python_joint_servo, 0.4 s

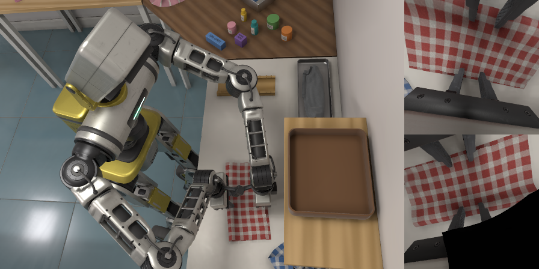R joints 74 29 -115 114 46 -65 81, 355 -67 17, 24 8 -97, 34 -94 0, 32. L joints 71 2 -100 64 78 -72 -94, 457 -29 16, -2 -1 -100, -35 94 0, 34. Torso joints 444. Base. Camera 592 -376 1222, -30 38 -88, 92 34 -17
right.servo_j([1.298, 0.498, -2.006, 1.997, 0.810, -1.131, 1.417])
right.gripper.move(0.032)
left.servo_j([1.235, 0.039, -1.747, 1.119, 1.360, -1.260, -1.648])
left.gripper.move(0.034)
torso.move(0.444)
base.move(0.000, 0.000, 0.000)

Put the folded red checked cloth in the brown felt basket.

right.servo_j([1.295, 0.495, -2.006, 1.989, 0.809, -1.127, 1.414])
left.servo_j([1.228, 0.034, -1.749, 1.107, 1.357, -1.254, -1.654])
